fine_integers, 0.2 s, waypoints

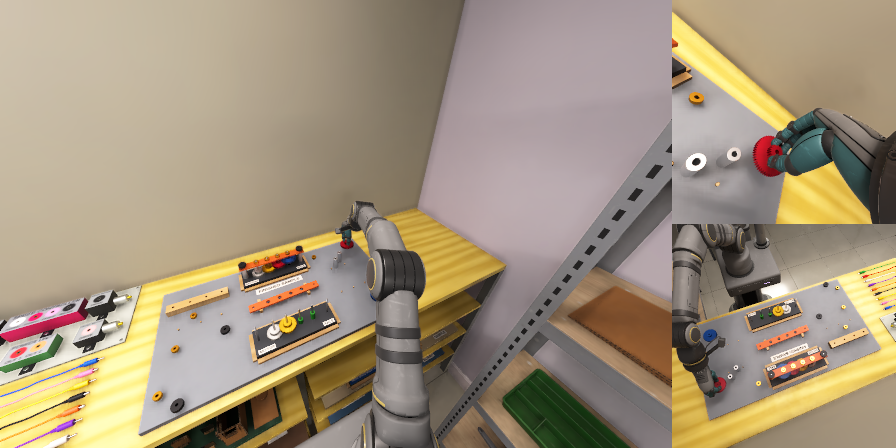R 628 -209 90, 0 0 -100, 98 -18 0, 11, tips 12 26 105, 21 49 106, 5 50 105. Base. Camera 21 121 624, 76 -35 -55, -42 -91 0
62843,-20934,8983,24043,20146,-3,1055,1237,2639,10510,2108,4942,10635,513,4964,10534,0,0,0

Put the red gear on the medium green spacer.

59458,-16816,9949,23687,20562,-3,0,1437,3739,10210,1930,4286,10396,507,4645,10414,3,2,0
